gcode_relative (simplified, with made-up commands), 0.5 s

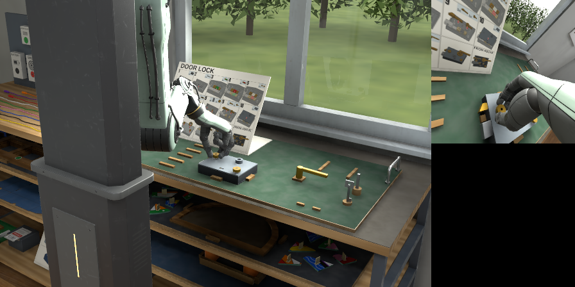R 540 113 68, 1 0 -100, 71 -71 1, 15, tips 18 37 149, 30 70 150, 8 70 150, -13 51 68. Base. Camera -799 -758 735, 78 51 -37, 55 -83 1

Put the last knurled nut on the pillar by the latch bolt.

G91 G1 X-0.3 Y-0.1 Z0.6 A0.3 B-0.1 C-43.1 S0.4
